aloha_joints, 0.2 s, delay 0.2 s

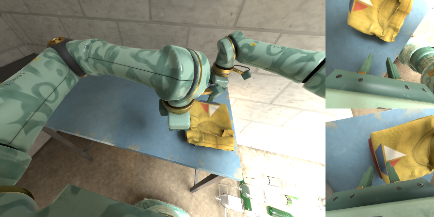R joints 105 17 -98 69 -115 103 105, 594 -96 945, 0 1 -100, -100 -7 0, 37. L joints 103 19 -82 126 123 -122 70, 388 24 999, 28 -4 -96, -94 -22 -26, 38. Torso joints 269. Base. Camera 171 19 1300, 64 16 -76, 24 -97 0
[1.796, 0.325, -1.423, 2.198, 2.144, -2.126, 1.221, 0.35, 1.841, 0.295, -1.703, 1.198, -2.010, 1.806, 1.831, 0.34, 0.269, 0.000, 0.000, 0.000]

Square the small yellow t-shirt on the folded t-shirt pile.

[1.796, 0.325, -1.423, 2.198, 2.144, -2.126, 1.221, 0.35, 1.837, 0.294, -1.703, 1.199, -2.012, 1.803, 1.833, 0.34, 0.269, 0.000, 0.000, 0.000]
